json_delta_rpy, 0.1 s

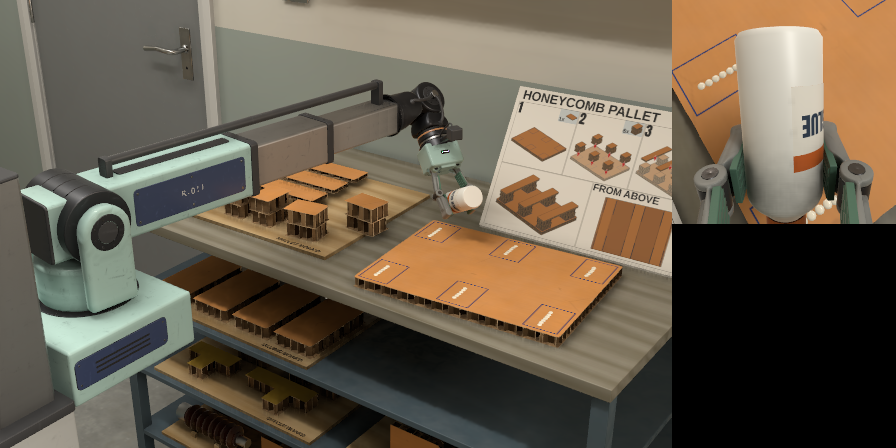R 756 -233 88, -32 -61 -73, -89 47 0, 41. Camera -731 -1151 843, 70 58 -41, 63 -78 -2

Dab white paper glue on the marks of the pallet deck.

{"arm": {"position": {"x": 0.6, "y": 4.8, "z": 10.1}, "rotation": {"roll": 3.7, "pitch": -1.8, "yaw": 0.8}, "grip": 0.34}}
